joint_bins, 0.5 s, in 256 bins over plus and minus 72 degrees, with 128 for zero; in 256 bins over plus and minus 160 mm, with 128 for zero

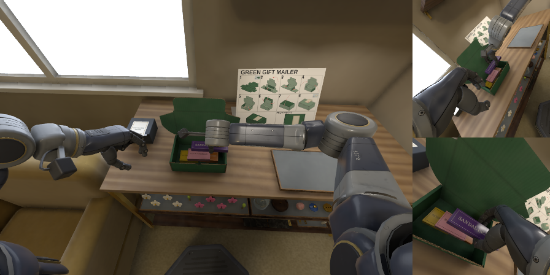R joints 23 79 -99 98 40 -80 89, 512 -46 114, 1 0 -100, 99 -11 1, 35, tips 15 21 124, 23 70 125, 6 70 125, -10 43 56, -22 42 51. L joints 82 70 -67 128 93 -75 5, 364 180 266, 1 -20 -98, -76 63 -13, 36, tips 16 -21 125, 24 -72 126, 6 -72 125, -10 -40 66, -21 -39 59. Torso joints 570. Base. Head -3 50. Camera 110 -3 646, 64 -3 -77, -5 -100 0

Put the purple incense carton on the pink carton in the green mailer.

111 127 131 114 129 126 129 52 128 128 128 128 128 128 128 128 128 128 128 128 128 128 128 128 128 128 128 128 128 128 97 128 128 128 128 128 128 128 128 128 128 128 128 128 128 128 128 128 128 128 128 128
